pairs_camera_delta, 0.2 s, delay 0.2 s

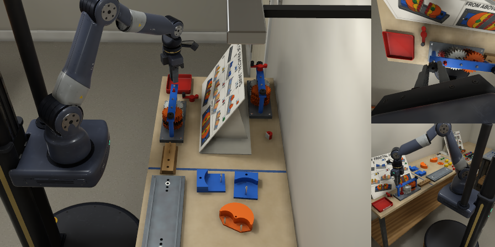R -46 -182 1813, 3 74 67, 36 62 -70, 24. Base. Camera 2022, -2 -75 -67

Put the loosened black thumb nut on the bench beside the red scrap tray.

position x=-9 y=-12 z=+12 rotation rx=+0.8 ry=+25.7 rz=+23.3 grip=-9 | base forward=+0 left=+0 turn_left=+0.0
